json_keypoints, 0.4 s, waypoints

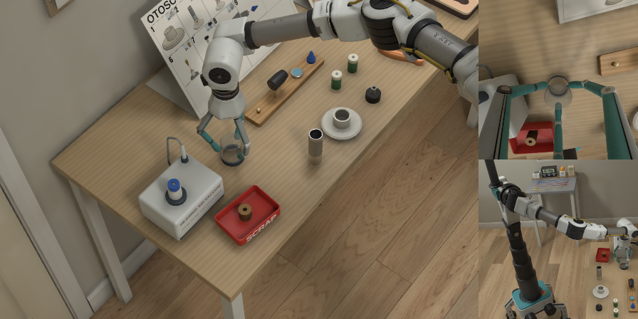R 559 -508 824, 0 1 -100, -98 -20 0, 51, tips 0 -32 200, 27 16 199, -28 16 200. Base. Camera 362 588 2350, 9 -57 -82, -99 -8 -6
{"arm": {"points": [558.6, -509.1, 944.5, 593.5, -501.1, 824.6, 523.9, -515.6, 824.4], "thumb": [0.0, -31.9, 199.5], "index": [27.3, 15.9, 199.5], "middle": [-27.9, 16.5, 199.6]}, "base": [0.0, 0.0, 0.000]}

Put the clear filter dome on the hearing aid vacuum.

{"arm": {"points": [559.4, -508.9, 972.0, 585.0, -502.9, 852.0, 534.0, -513.5, 851.9], "thumb": [0.0, 3.7, 187.5], "index": [-15.2, -8.9, 181.0], "middle": [16.2, -9.9, 180.3]}, "base": [-0.1, 0.0, 0.000]}
